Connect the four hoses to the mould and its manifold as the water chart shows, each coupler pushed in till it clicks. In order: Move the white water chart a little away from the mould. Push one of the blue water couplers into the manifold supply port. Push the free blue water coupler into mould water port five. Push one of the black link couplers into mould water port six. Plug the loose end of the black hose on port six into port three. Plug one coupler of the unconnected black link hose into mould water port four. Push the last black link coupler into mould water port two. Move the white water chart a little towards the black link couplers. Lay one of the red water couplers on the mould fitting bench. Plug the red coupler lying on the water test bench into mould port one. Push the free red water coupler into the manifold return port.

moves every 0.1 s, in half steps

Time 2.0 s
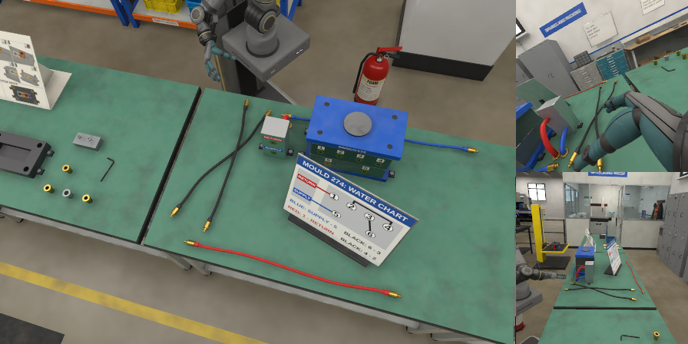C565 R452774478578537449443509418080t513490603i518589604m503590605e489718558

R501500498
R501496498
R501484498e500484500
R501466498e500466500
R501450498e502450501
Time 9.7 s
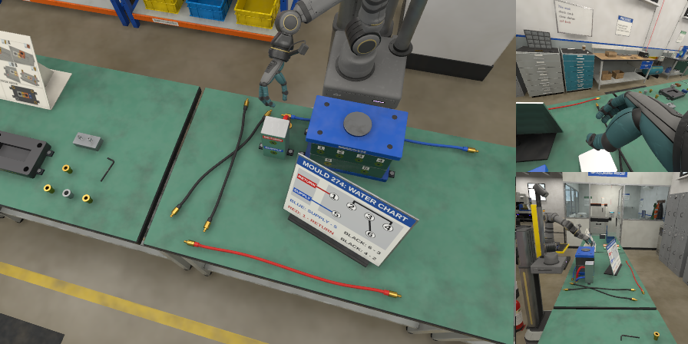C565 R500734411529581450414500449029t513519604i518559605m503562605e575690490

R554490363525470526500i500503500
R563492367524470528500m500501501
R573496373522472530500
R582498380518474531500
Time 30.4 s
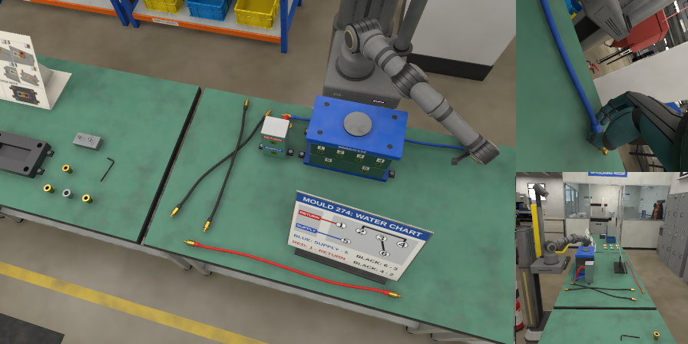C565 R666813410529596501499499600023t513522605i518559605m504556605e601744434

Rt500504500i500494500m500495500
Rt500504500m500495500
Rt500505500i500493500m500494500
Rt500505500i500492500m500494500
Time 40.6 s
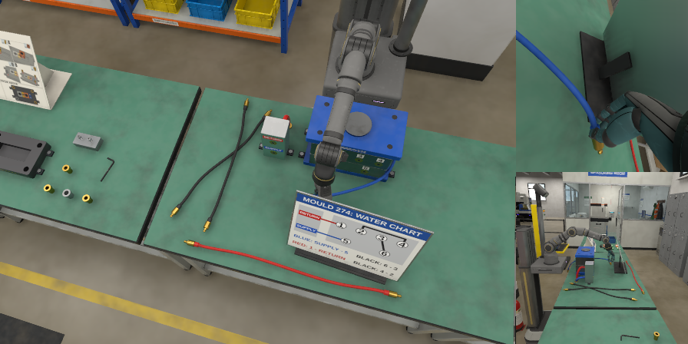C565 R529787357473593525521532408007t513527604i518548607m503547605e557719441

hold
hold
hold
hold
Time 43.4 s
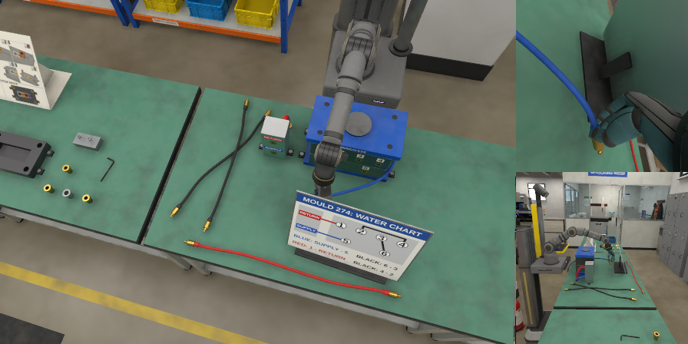C565 R529787357473593525521532408007t513527604i518548607m503547605e557719441

hold
hold
hold
hold
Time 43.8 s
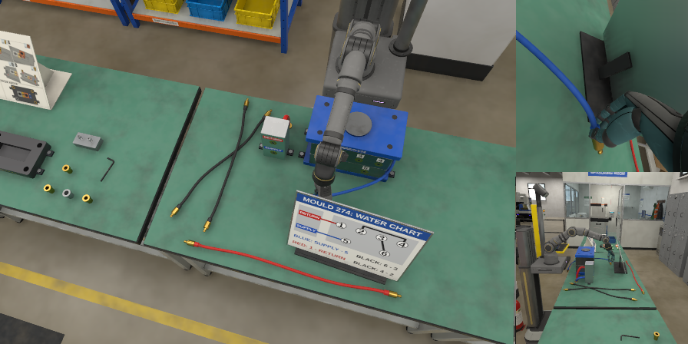C565 R529787357473593525521532408007t513527604i518548607m503547605e557719441

hold
hold
hold
hold
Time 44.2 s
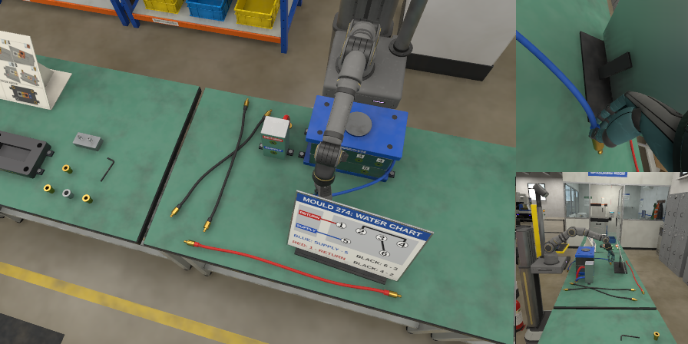C565 R529787357473593525521532408007t513527604i518548607m503547605e557719441

hold
hold
R471500516500502500500
R441500530502504500500
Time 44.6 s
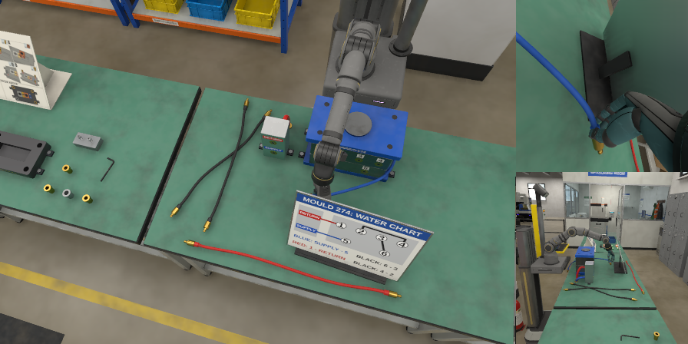C565 R527787358473593526521532407007t513527604i518548607m503547605e557718441

R407500547502506500500
R391500554504506499500
R380500561502506500500e457502519
R376500561502506500500e455506519
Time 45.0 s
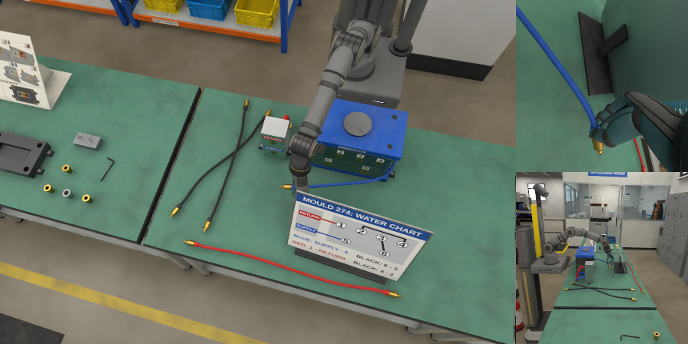C565 R509787366474592528518533407007t513527604i518548607m503547605e550718444

R374500564502508500500
R374500564502510500500
R374502566502510500500
R374502566502512500500
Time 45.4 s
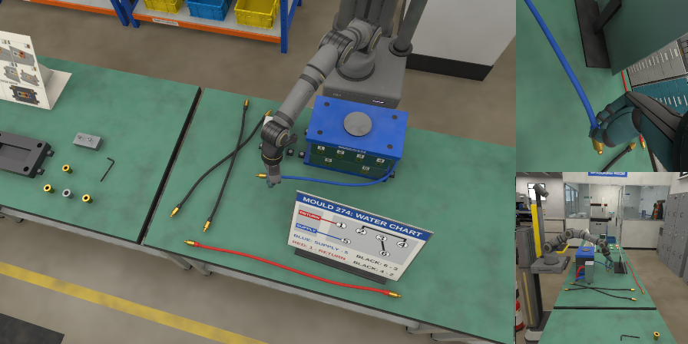C565 R489788377476592530513534407007t513527604i518548607m503547605e542720447

R376506565502512500500
R382506562502514502500
R402510550502522502500
R429510534502532502500
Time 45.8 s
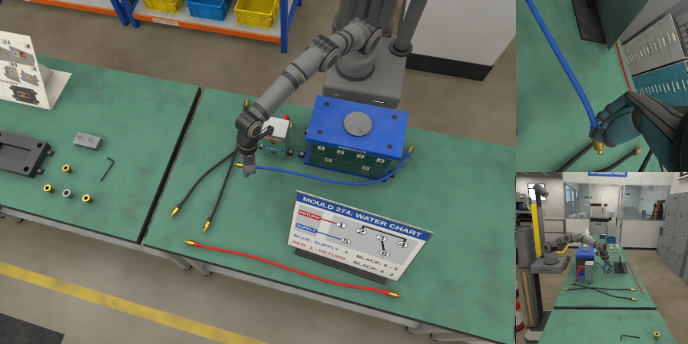C565 R471789387479592533504535406007t513527604i518548607m503547605e533727450

R457512519502542500500
R479510506500546500500
R492510500500548500500
R501510496500548500500
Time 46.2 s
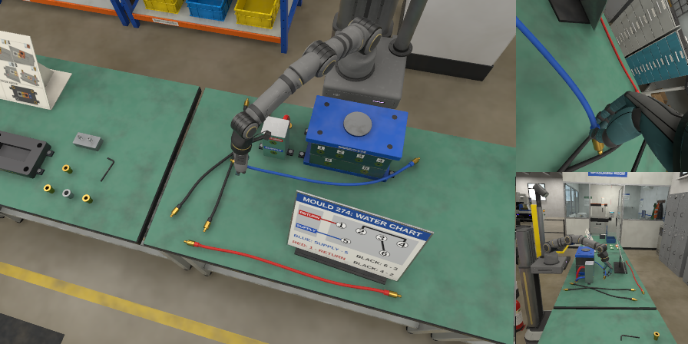C565 R467791388489592538480536409007t513527604i518548607m503547605e531731448

R507510493502548500500
R512512489502548500500
R516512489500548500500
R518514490500548500500
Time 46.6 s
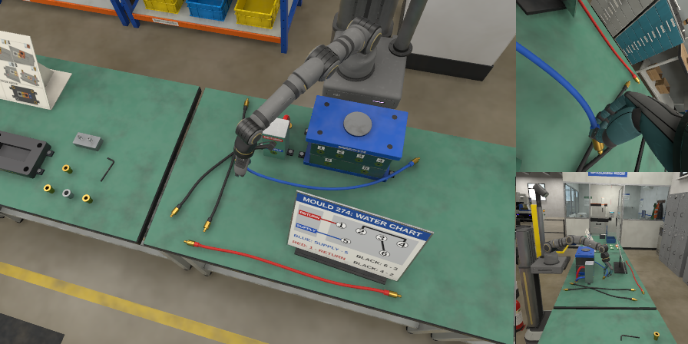C565 R469793387500592540456536418007t513527604i518548607m503547605e533733446

R521512492500548500500
R523514493500548500500
R524516495500548500500
R524516497502548502500
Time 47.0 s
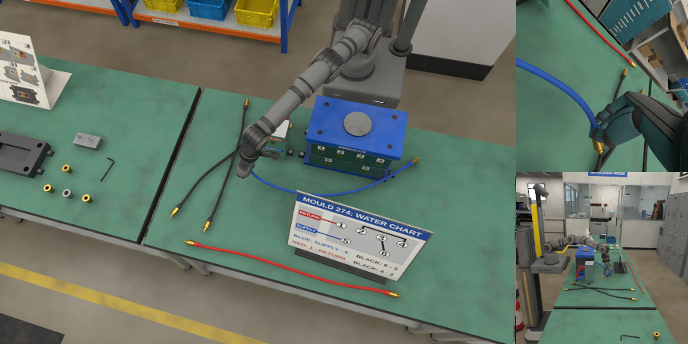C565 R473796385511592539435536433007t513527604i518548607m503547605e537733443

R526514497505548503500
R526514499507548507500
R526514499510546508500
R527516503510546510500
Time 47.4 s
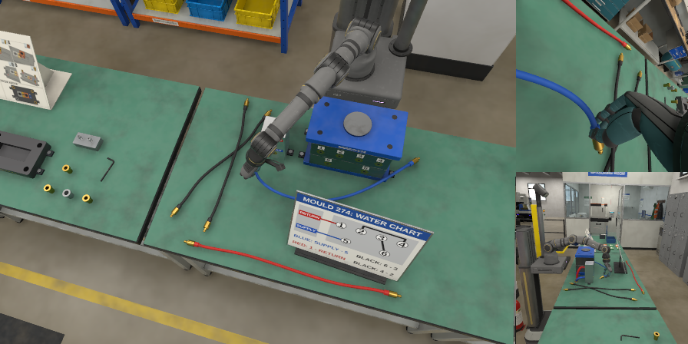C565 R478798385518590539419536454007t513527604i518548607m503547605e541735440

R527516503511546512500
R527516505511546512500
R528516507513546512500
R530516506513544512500
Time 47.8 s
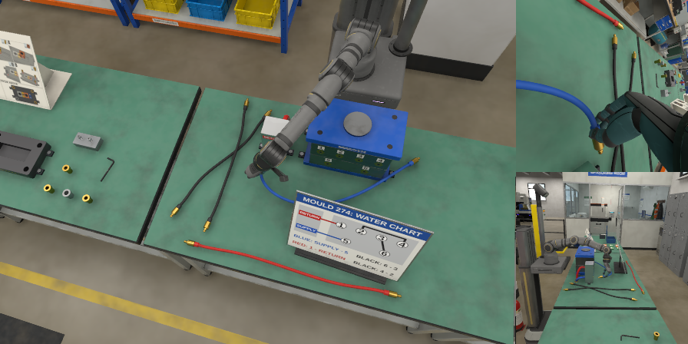C565 R482801386523589539408532479007t513527604i518548607m503547605e544738436

R530516508513544512500
R530516508511542512500
R522512506508530509500
hold
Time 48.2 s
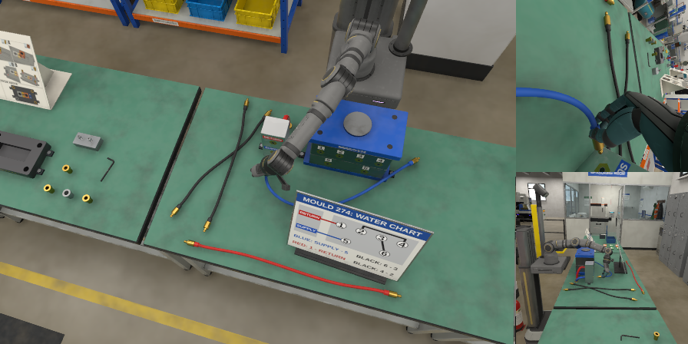C565 R487803387525589539404527501007t513527604i518548607m503547605e546743434

R504502501502506502500
hold
hold
hold
R505498515500496498500
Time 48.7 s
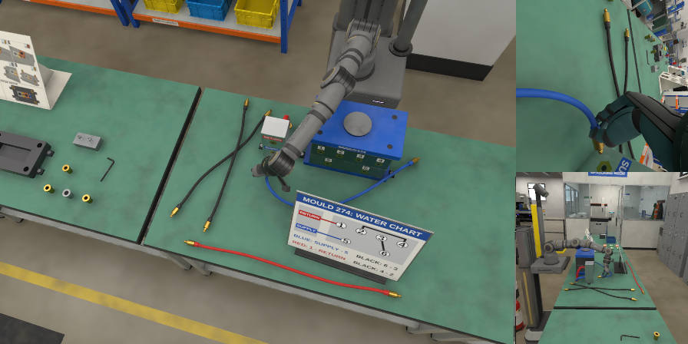C565 R487804387526589539404527503007t513527604i518548607m503547605e546744434

R510500529500492498500
R513500536
R513500534
R510498529
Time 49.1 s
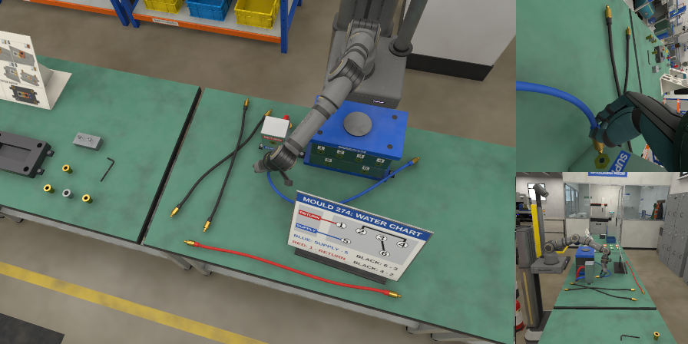C565 R489804392525588539404527499007t513527604i518548607m503547605e551735434

R509498523
R506498519
R505500515
R503500514500500500500t502523491m501492497
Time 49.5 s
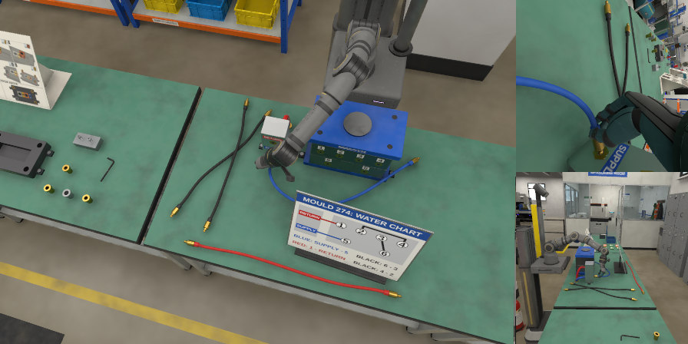C565 R490804395525589539404527499007t513527604i518548607m503547605e554731435

R500500510t503525489i498478490m501491496
hold
hold
hold
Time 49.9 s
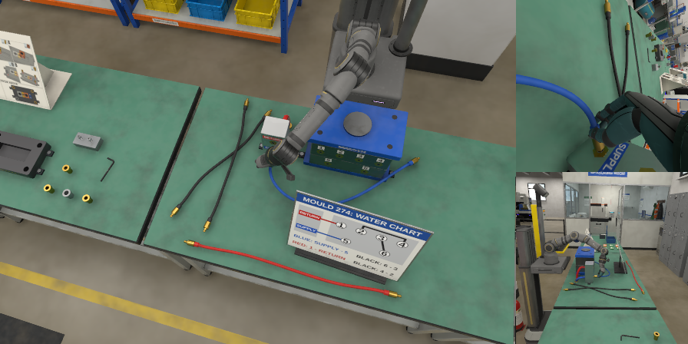C565 R491804395525589539404527499007t514527604i519548607m504547605e555730435

R500500510t503532484i496474487m500489494
R501500514t504534483i496472486m500488494
R504502520
R505502524
